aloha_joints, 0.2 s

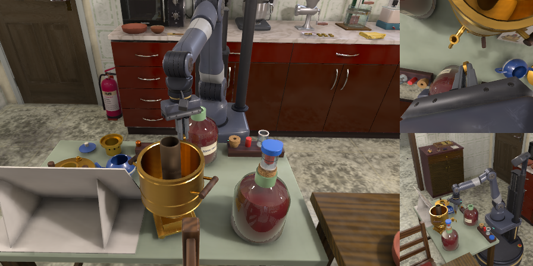R joints 16 22 80 4 74 -44, 495 -112 194, 10 4 -99, 45 -89 0, 7. Torso joints 309. Base. Camera 1191 -65 672, -83 1 -56, 0 100 1
[0.286, 0.381, 1.394, 0.072, 1.287, -0.767, 0.06, 0.309, 0.000, 0.000, 0.000]

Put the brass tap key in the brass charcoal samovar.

[0.237, 0.436, 1.281, 0.083, 1.359, -0.943, 0.00, 0.309, 0.000, 0.000, 0.000]
